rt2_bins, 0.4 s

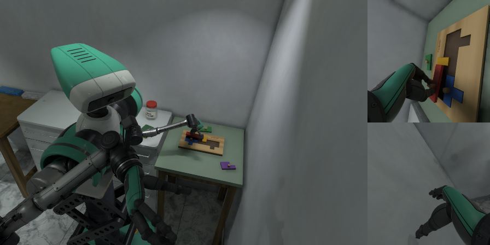R 405 -413 651, 97 -11 -23, -9 -99 8, 96, tips 15 -12 123, 21 106 124, 4 106 125, -13 107 122, -28 104 102. L 348 556 67, -35 28 -89, -64 -77 1, 1, tips 15 -36 124, 16 -60 125, 6 -45 63, -10 -43 56, -22 -42 50. Base. Camera 431 -705 1097, -9 79 -61, 98 18 8

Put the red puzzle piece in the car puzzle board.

0 128 128 128 128 128 128 0 128 128 128 128 128 128 128 128 128 128 128 128 128 128 128 128 128 127 128 128 128 254 128 128 128 128 128 128 128 128 128 128 128 128 128 128 128 128 128 128
